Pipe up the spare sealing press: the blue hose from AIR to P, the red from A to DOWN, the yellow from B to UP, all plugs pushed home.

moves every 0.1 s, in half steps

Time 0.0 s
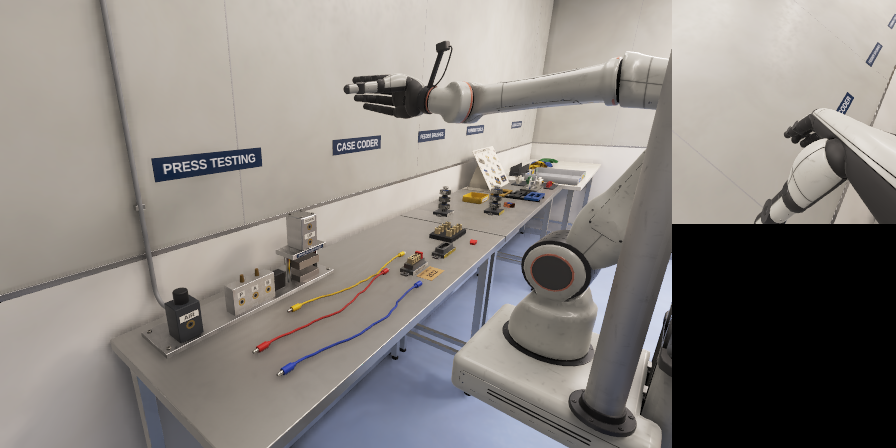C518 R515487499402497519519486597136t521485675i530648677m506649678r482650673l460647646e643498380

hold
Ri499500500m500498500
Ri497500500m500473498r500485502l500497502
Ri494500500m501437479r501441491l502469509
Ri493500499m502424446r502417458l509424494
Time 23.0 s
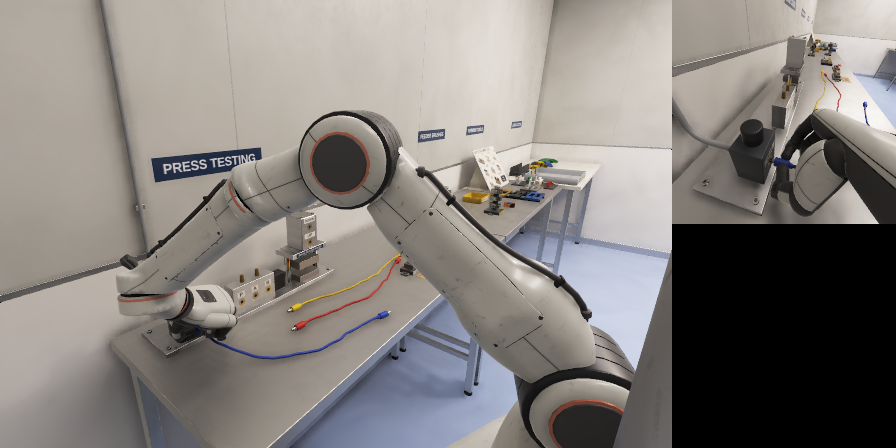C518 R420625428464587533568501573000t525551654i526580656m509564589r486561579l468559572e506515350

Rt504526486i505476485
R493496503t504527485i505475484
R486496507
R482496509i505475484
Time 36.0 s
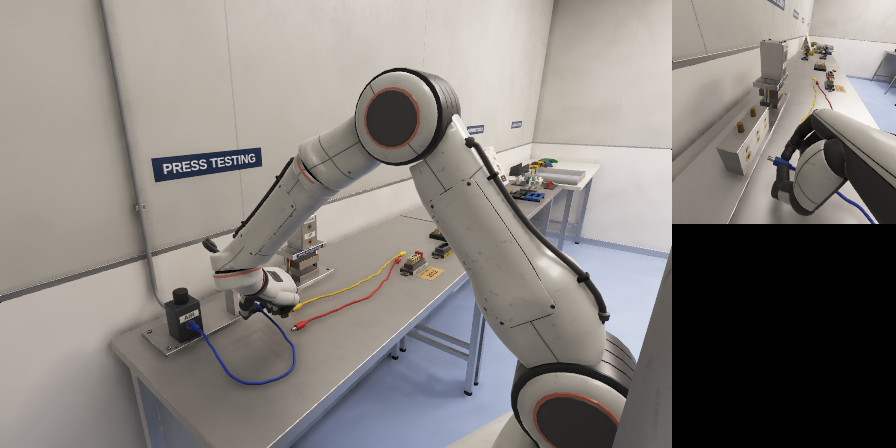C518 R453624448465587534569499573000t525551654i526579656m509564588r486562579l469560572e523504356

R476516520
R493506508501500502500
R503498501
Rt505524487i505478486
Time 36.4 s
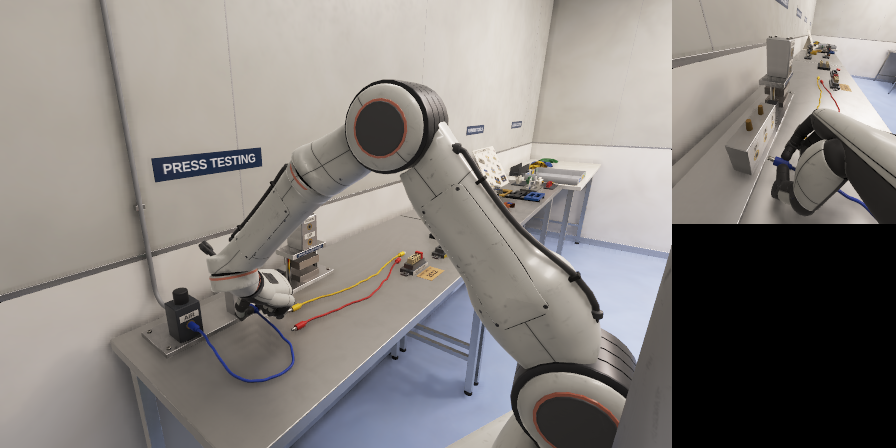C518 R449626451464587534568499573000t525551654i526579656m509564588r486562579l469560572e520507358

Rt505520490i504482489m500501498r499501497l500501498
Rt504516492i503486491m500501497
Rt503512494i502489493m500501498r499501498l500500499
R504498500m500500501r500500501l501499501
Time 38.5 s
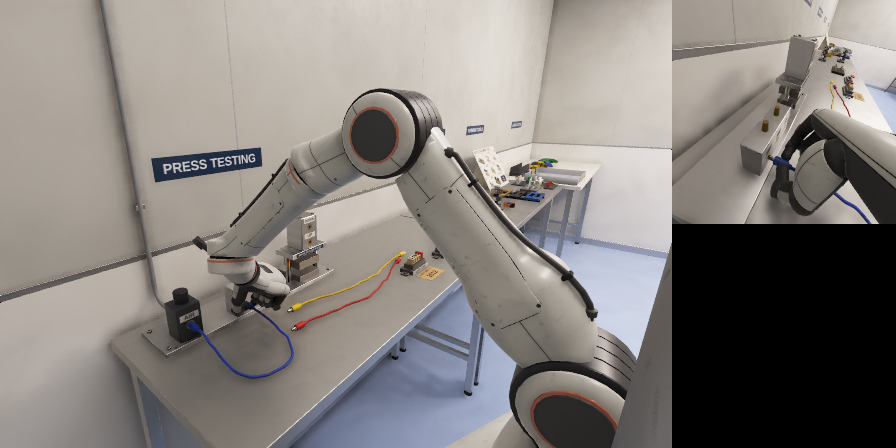C518 R445626455468592524559500580000t526551654i526580656m509564588r486562579l469560572e519509361

R494498505
R497498504
Rt503515494i503485492
Rt503518492i503483490
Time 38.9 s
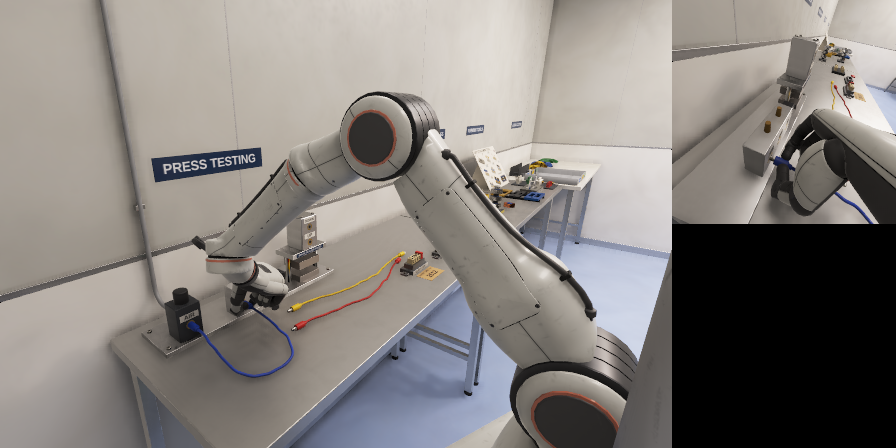C518 R444626455468592524560500580000t525551654i526580656m509564588r486562579l469560572e518510362

Rt504520490i504480488
R498498501t504524487i505476485
R491498504t505527485i506474482
R484496508
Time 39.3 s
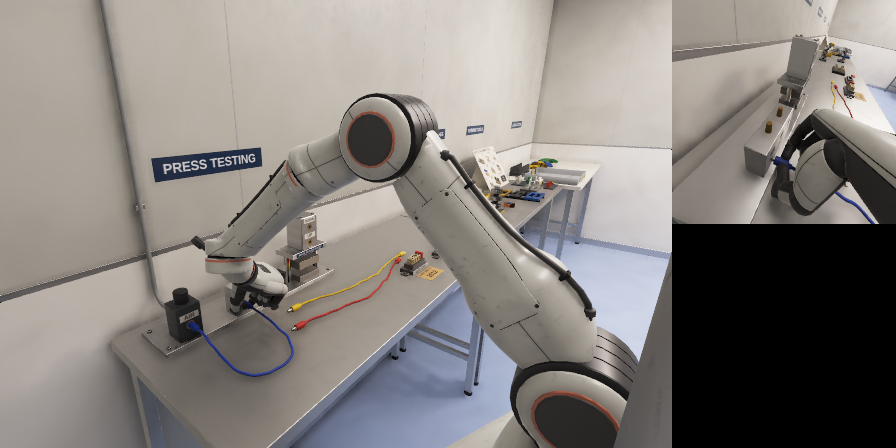C518 R444626456468592524560500580000t525552654i526580656m509564588r486562579l469560572e518510362

R482496509t505528485i506473482
R478496510
R477496511t504528485
R475496512
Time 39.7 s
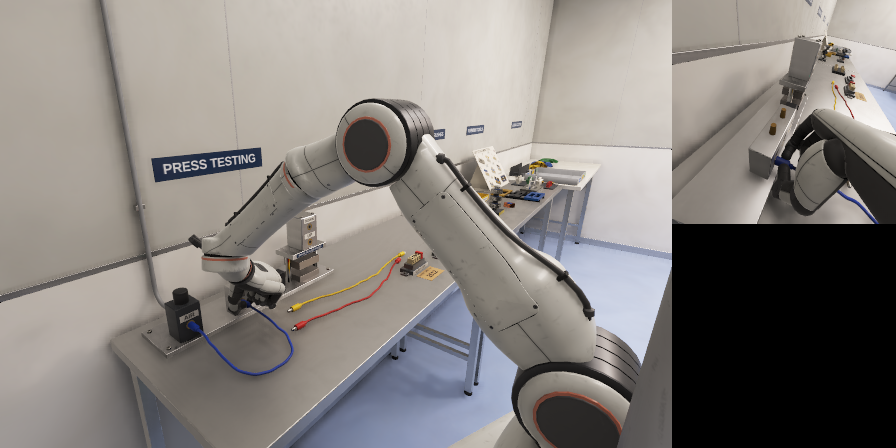C518 R442626457468592524561500580000t523552653i526581656m509564588r486562579l469560572e517512363

hold
hold
hold
R492498502
R499498498
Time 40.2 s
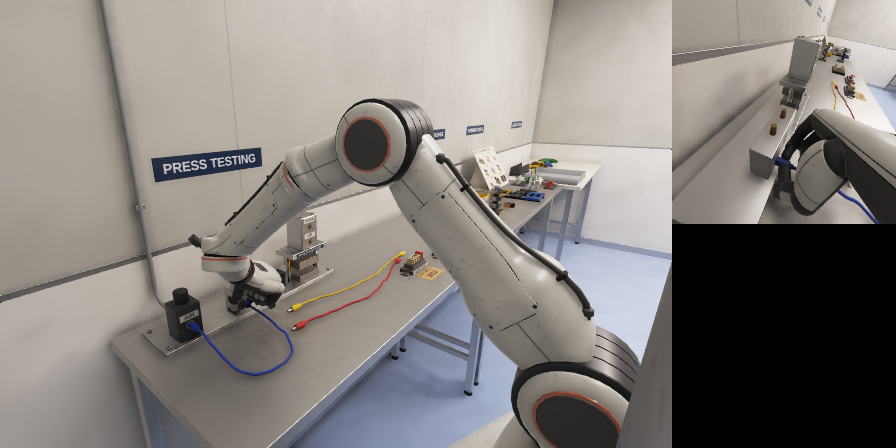C518 R442626457468591524561500580000t523552653i526581656m509564588r486562579l469560572e517512363

R505498496
R507498492
hold
hold
Rt503521489i504478487
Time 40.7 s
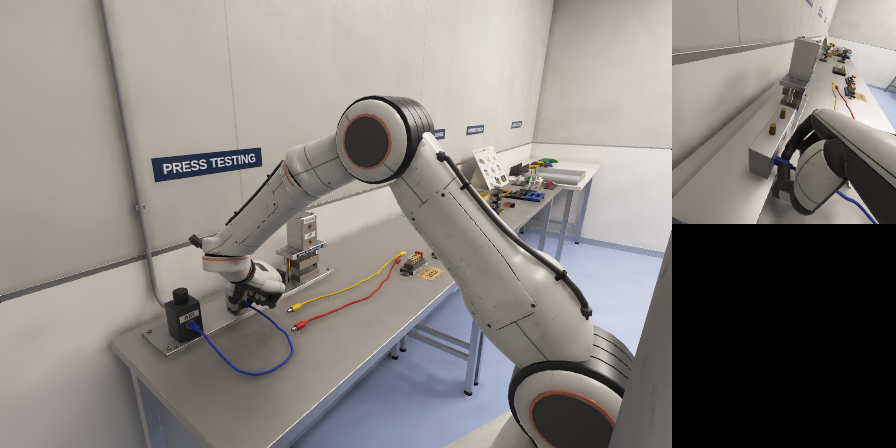C518 R442626457468592524560500580000t524552654i526581657m509564588r486562579l469560572e517511362

R505498496t501507496i502492496
Rt500499500i499500500
Rt499499500i499501500
Rt499498500i499501500
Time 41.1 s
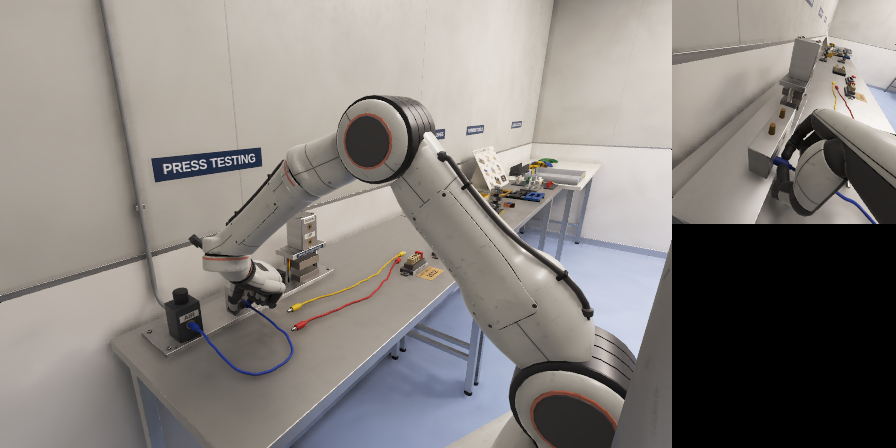C518 R443626457468592524560500580001t524550654i526582658m509564588r486562579l469560572e517511362

Rt499498499i499502499
Rt500494500i499506499m500499503r500499502l500499502
Rt500493500i499508499m500499508r500500505l501496504
Rt500496501i499505500m500499508r500498506l500498506
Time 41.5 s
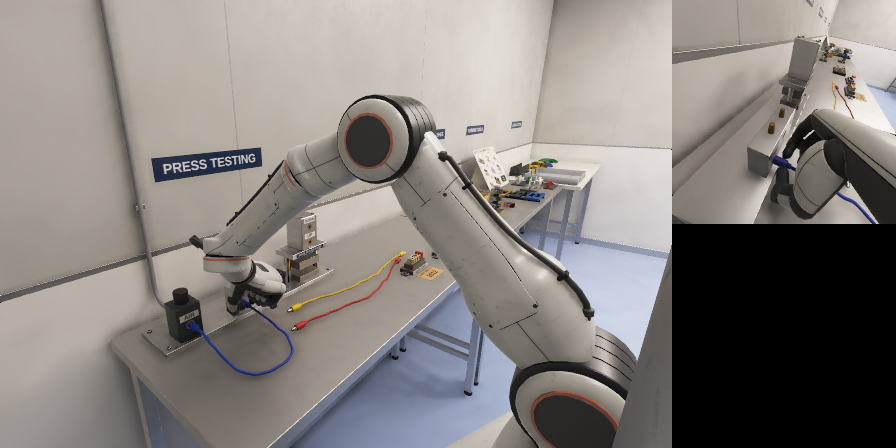C518 R443626456468592524560500580009t524545654i525588657m509563592r486561582l469558574e518511362

Rm499500509r500497509l502497505
R502498499i500499500m499500508r500497507l501499507
Rm500499507r500499503l501499506
Rt501500500r500500503l500501504
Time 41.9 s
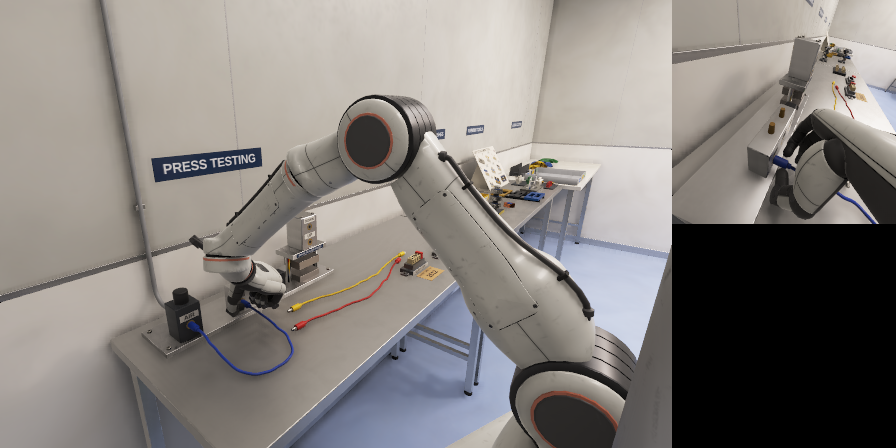C518 R443626456468592524560500580011t524544655i525590657m509562603r486558590l470555582e518511362

Rm500500503l501500502
R504496498
R515490489r500499502
R526482481
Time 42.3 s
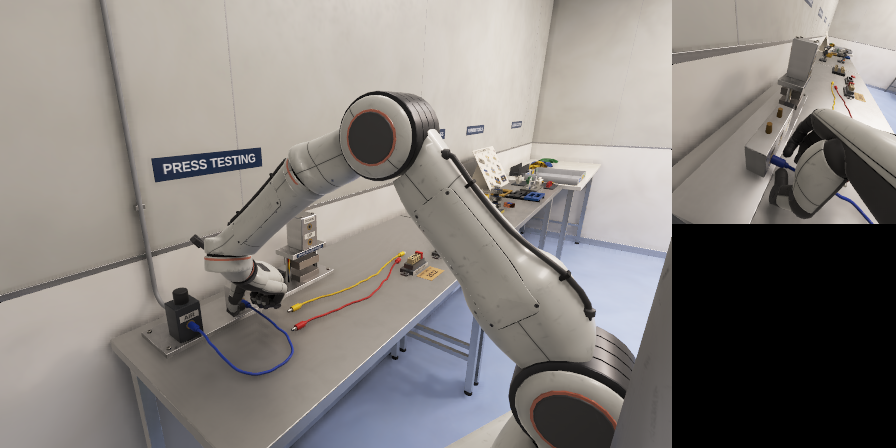C518 R445625455468592524560500580011t525543655i525590657m509562605r486557593l470555584e518510362

R530466479500496500500
R530456484500490500500
R534464493499480498500
R537482498501470497500
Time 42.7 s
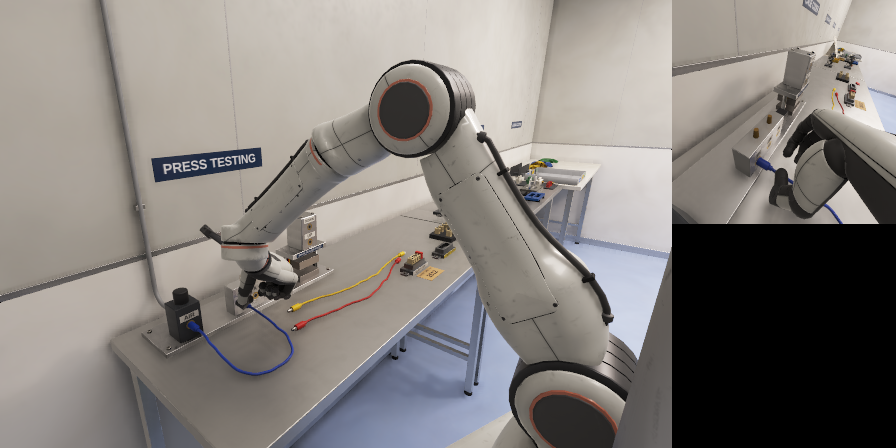C518 R450618452466592521553500585011t525543655i525590657m509562605r486557594l470555584e527502357

R537494502502464499500
R537498504500464500500
R540500505498464501500
R540502505499462503500
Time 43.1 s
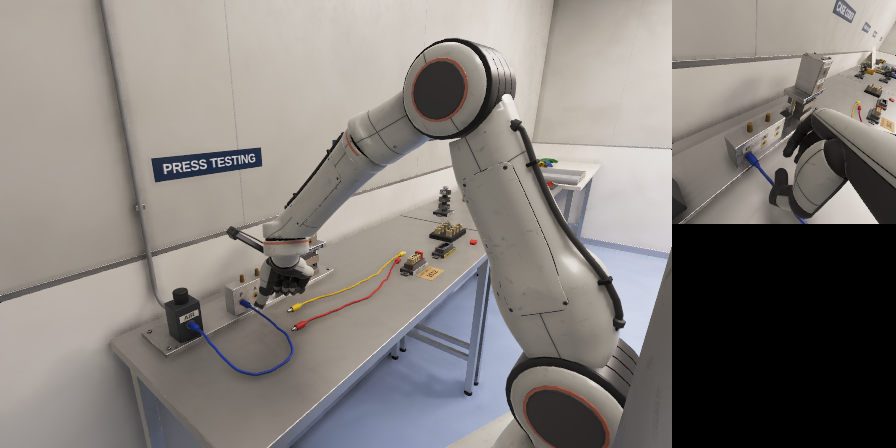C518 R458618453462592510524499597011t525543655i525590657m509562605r486557594l470555584e537497356

R540504505499462503500
R540506505497462504500
R540504505498462505500
R541504507498462505500
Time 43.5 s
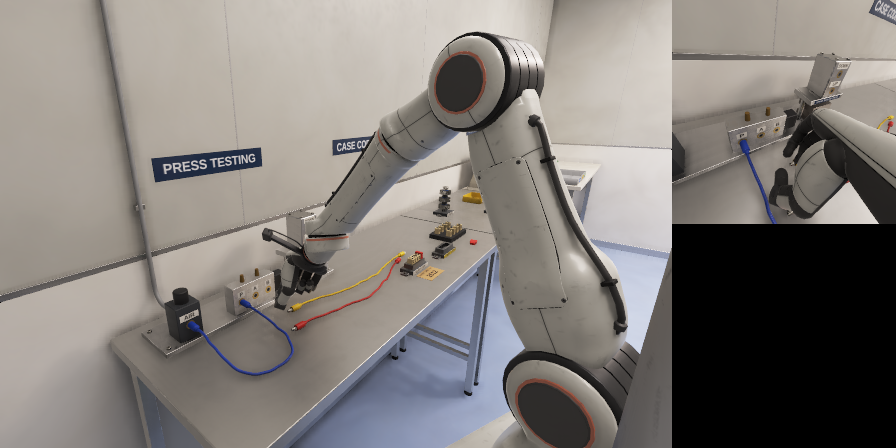C518 R466619453458591497495501600011t525543655i525590657m509562605r486557594l470555584e544495358

R541506507496464506500
R539506508496464506500
R537506509496464506500
R537506507496462506500
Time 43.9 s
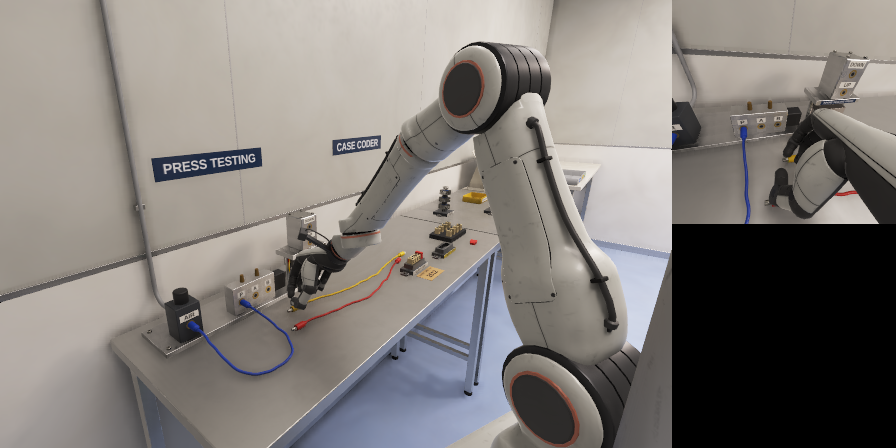C518 R474621454457589483468502595011t525543655i525590657m509562605r486557594l470555584e549497364

R537506507498462505500
R535504508498462505500
R532504507498464505500
R531506505498464505500
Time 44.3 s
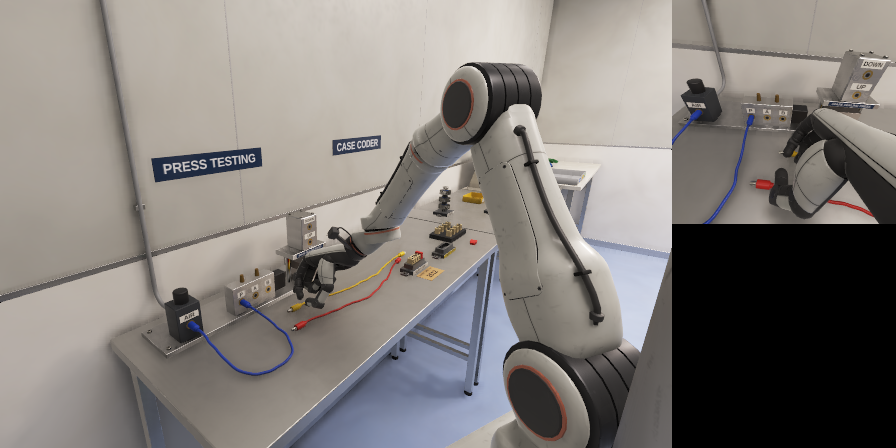C518 R480622455460587472445502583011t525543655i525590657m509562605r486557594l470555584e552501373

R527504505500466504500
R522502505499470503500
R520502504499474503500
R516502501499480503500
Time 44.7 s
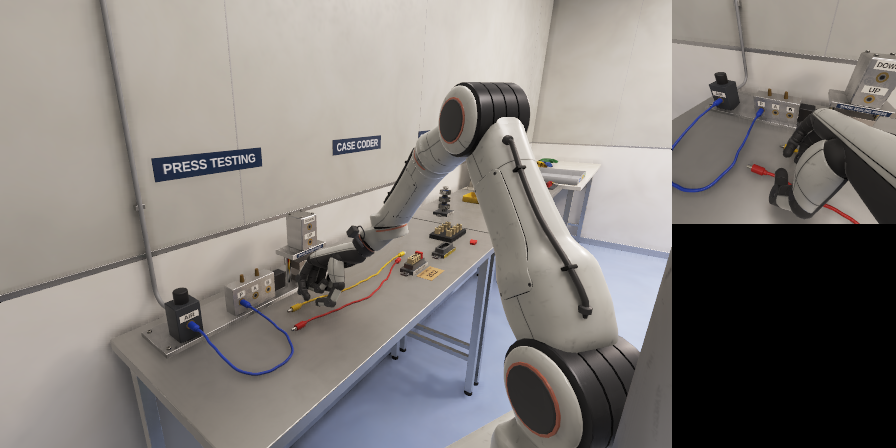C518 R486623456466586462426500567011t525543655i525590657m509562605r486557594l470555584e554506381

R509502500
R503498501500498500500
R500498500
hold
R501498497
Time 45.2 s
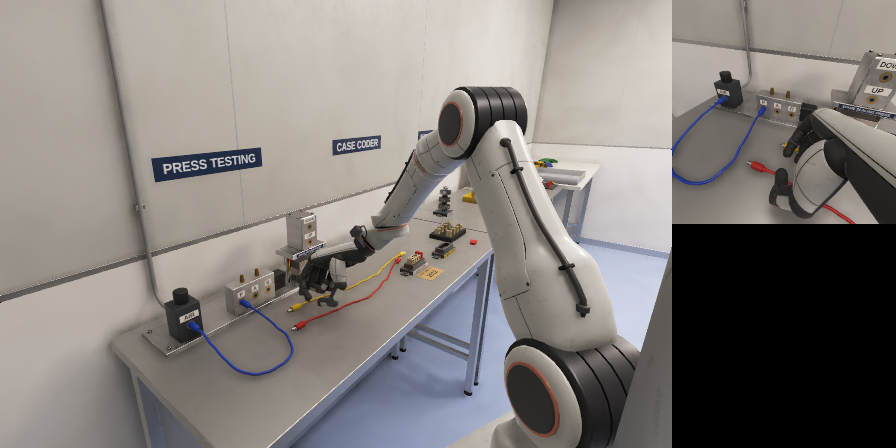C518 R487624456467586461424500565011t525543655i525590657m509562605r486557594l470555584e554507383

hold
R495502489t500498500i500502500
R484510476500504500500
R474518464500508500500i500501500
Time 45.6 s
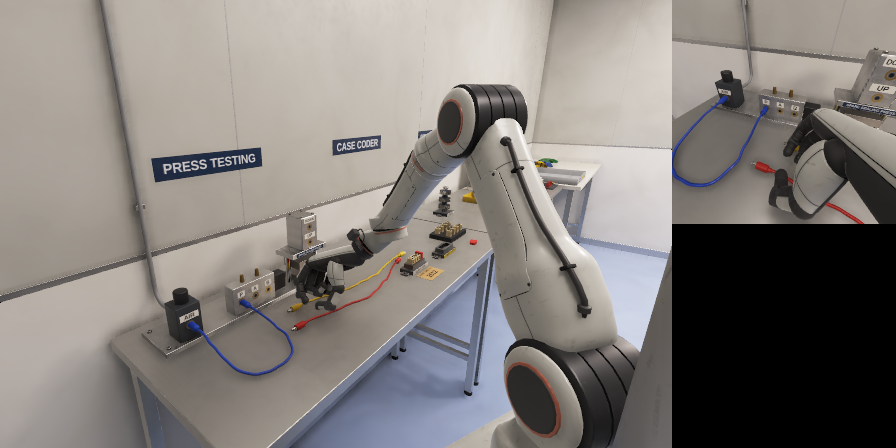C518 R484625453467586462425500566014t524542655i525592657m509562606r486557594l470555584e554506382

R470524455502508499500
R474530459502506499500
R483534473501504502500
R491534486501504502500
